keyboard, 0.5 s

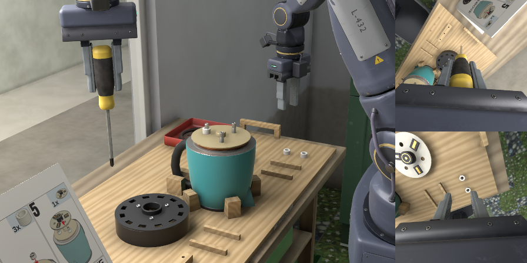R 219 497 1409, 0 100 -1, 75 0 66, 36. L -151 274 885, 1 100 -1, -99 1 -11, 29. Base. Camera 652, -1 38 93, 100 2 0

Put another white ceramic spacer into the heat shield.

R> d3 f89 w2 L> x29
